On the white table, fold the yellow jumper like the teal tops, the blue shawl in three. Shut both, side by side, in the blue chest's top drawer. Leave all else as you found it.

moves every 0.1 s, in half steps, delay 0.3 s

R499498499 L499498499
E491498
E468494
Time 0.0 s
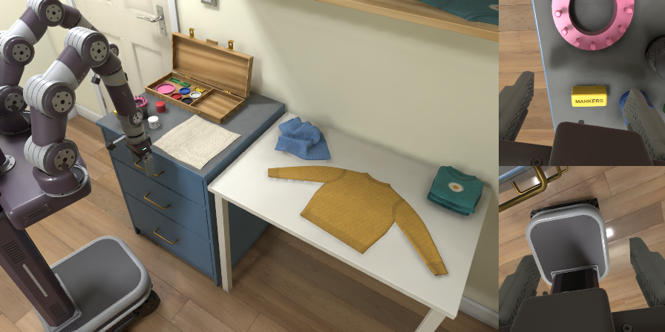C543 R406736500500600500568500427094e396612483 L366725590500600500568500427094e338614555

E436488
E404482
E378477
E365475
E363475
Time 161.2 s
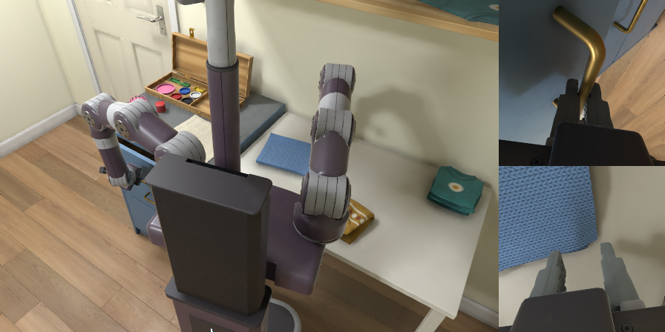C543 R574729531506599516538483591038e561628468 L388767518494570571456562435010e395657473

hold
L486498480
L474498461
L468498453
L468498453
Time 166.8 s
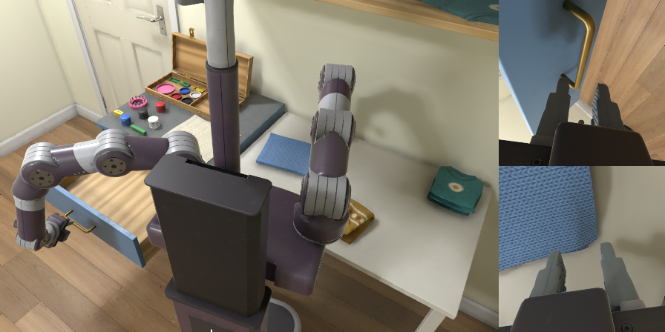C543 R574729531506599516538483591038e561628469 L350755448493570571454562436026e383652412

hold
L503498499
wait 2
L520470505492492502503
L540440515485484502505
L550430518480482502500
L551430516480482502503
L551432516481482500500
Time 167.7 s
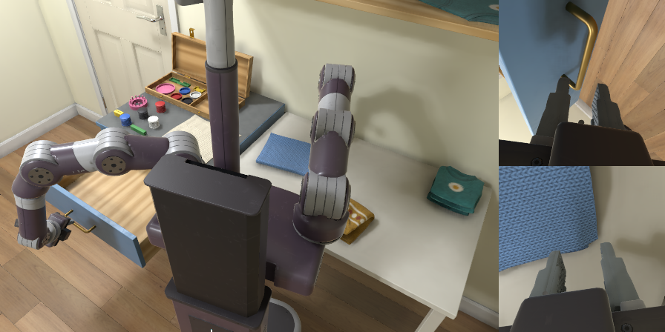C543 R574729531507598516538483591038e561628469 L352751449489572568457558431031e384641414

L551432516481482500500
L551432516481482500500
L552434519484484500504
L557452536488492497500
L562474556492502498500
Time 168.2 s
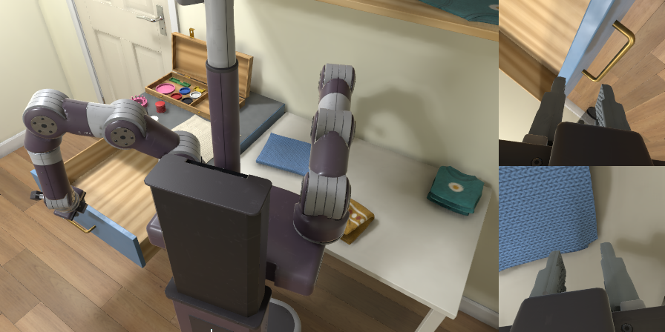C543 R574729531506599516538483591038e561628469 L366732453476583550470543415034e398614425

L563484563495508497500
L565484562495510497500
L567482563495510497500
L567484563496508495504
L565484562496508495500
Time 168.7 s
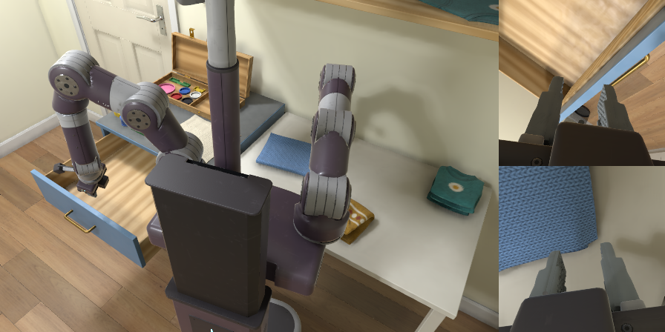C543 R574729531506599516538483591038e561628469 L382723465476588541473534410038e411603440

L564482561498510496503
L565482562498510496500
L565484562495508497500
L565484562495508497500
R500498496500500500504 L567484563496508495503
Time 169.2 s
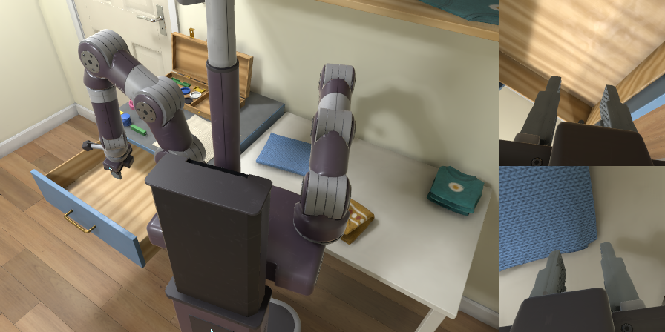C543 R574729531506599516538483591038e561628469 L399719482481591538466530411042e425598452

R498498487 L574488556494508494500
R494496478497500501500 L580492550491506492500
R492496474 L585494546489506491500
R490496473496500502504 L586496547489506491503
R489496475 L586498547489506491500
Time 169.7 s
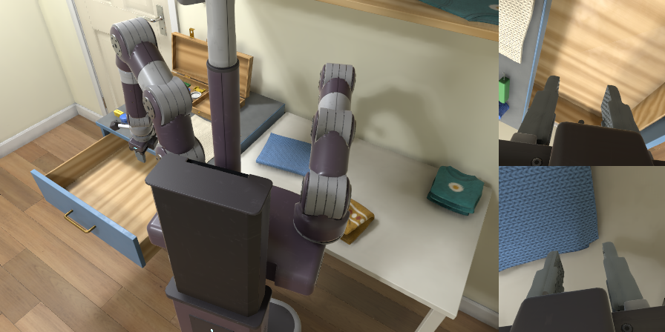C543 R574729529507599515538483591042e561626468 L418715498486594532462525411045e440595461

R490498473496500502500 L588498548489506491500
R490496473 L591498547489506491500e539504540
R490496473497500501503 L593500544489506491500
R490498471497500501500e497484498 L597504529491504492500e525508517
R489500468496500502500e498490503 L595506520495500492503e546512525
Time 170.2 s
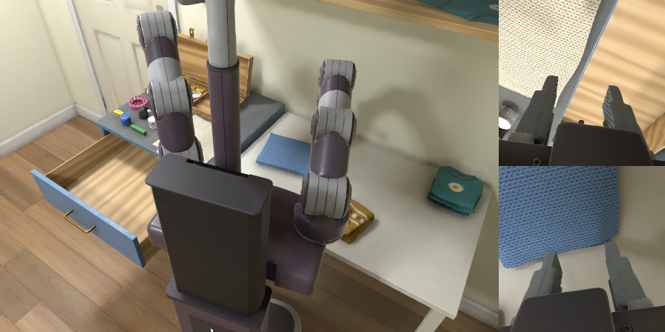C543 R571728523505599513538486592046e560622465 L441714510493598520459516410048e452594470

R488504465 L597510513496498495500
R489502468497500501503 L595510512496498495503
R487502467 L595510512497498493500
R488502465497500501500 L594510514497498493500
R488500465497500501500 L595510512494500494500
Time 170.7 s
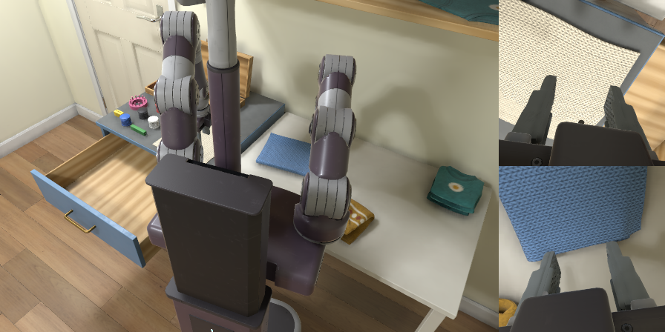C543 R567729514504599510538489592052e558618463 L469716517498599512459511409053e465598476

R487502467 L593512511496500495500
R488504470 L586522504499498495500
R490504473502500501503 L578534498503498495503
R489506475503500499500 L575538496506500494500
R489506472504498498500 L573538495506500494500
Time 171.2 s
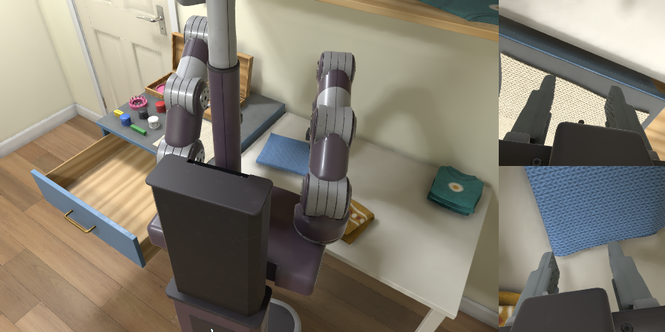C543 R564730506504600509538490592052e556615461 L491719520501600509461508408053e478604480

R489506472505498499500 L571538494505498496500
R489506475 L569536494505498496500
R495502485503500499500 L544522496
hold
hold
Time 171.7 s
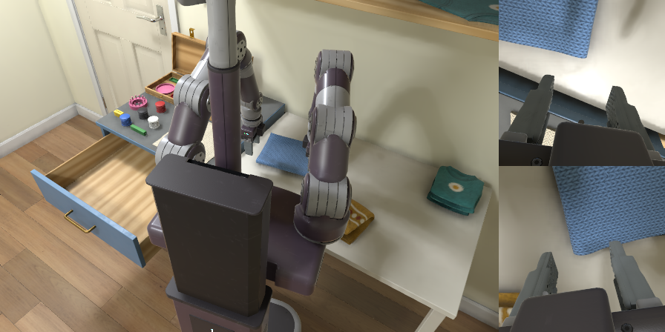C543 R561732499505599513537487592055e555613459 L511730518503599512462512408056e492613482

hold
hold
hold
hold
L498500499
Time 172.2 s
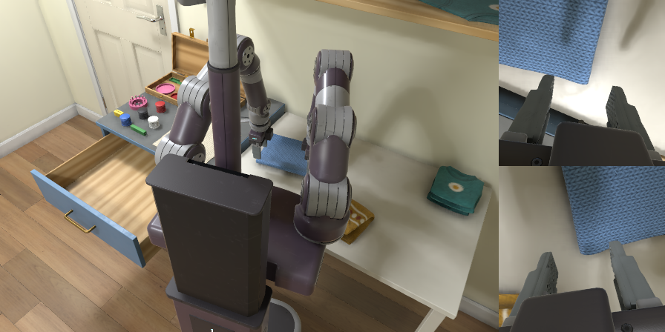C543 R561732498505599513537486592055e554613458 L514732518505599513463514408056e493614482

hold
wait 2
R506530513497502501500 L504528509498500499500
R513558524 L507556516497500501500
R511552521497500501500 L505552515
R503528507 L502530504
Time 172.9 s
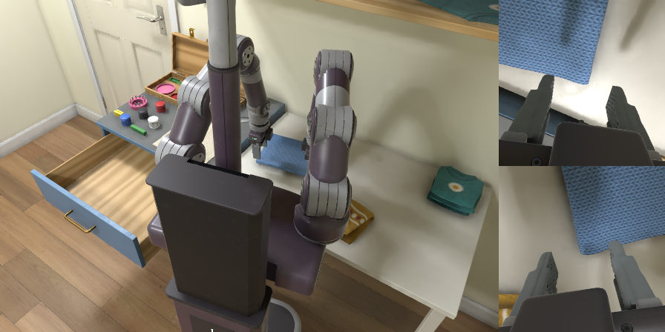C543 R561733499505599513537486592055e555616460 L514733518505599513463514408056e493616484

R499518497 L499518497
R499518495 L499518495
R501518498 L499520497
R500518500 L500518500
R500512500 L500510500
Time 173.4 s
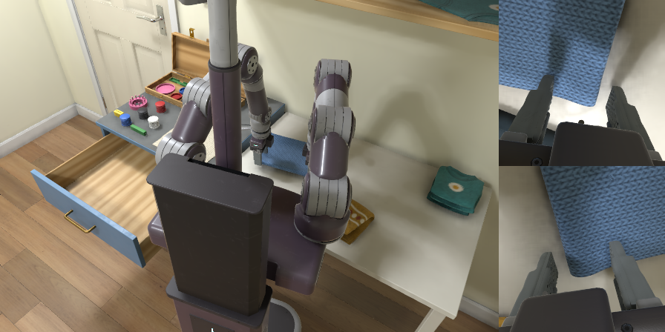C543 R563744502505599511538488592055e556624465 L515744520504599511463512408056e496625488

hold
hold
hold
R500502500500500500493 L500502500497500501492
R501502503499500502485 L501502503497500501484
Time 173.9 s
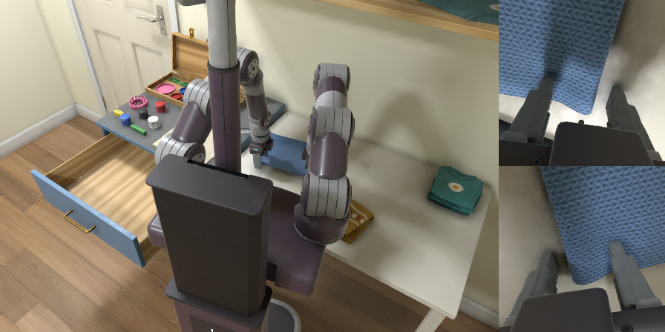C543 R563747502505599512538487592055e557626466 L515747520505599512463513408056e496626489

R502502504 L502504504
R502504501497500501490 L501504503499500502490
R502504504498500499490 L501504505499500502490
R502506504498500499490 L501506503497500501490
R502506504497500501490 L501506503
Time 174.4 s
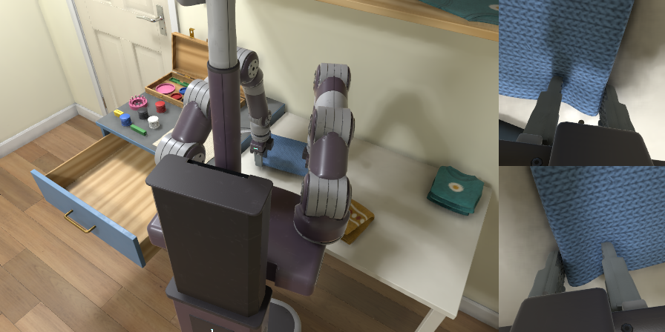C543 R563746503504599512538487592031e557626467 L516747521505599511463512408031e496627490

R501506503497500501490 L499508502499500502490
R502508504 L500508504
R502508504499500502493 L501508503497500501492
R502508504 L501510505497500501493
R504510505498500499494 L501512505499500502494
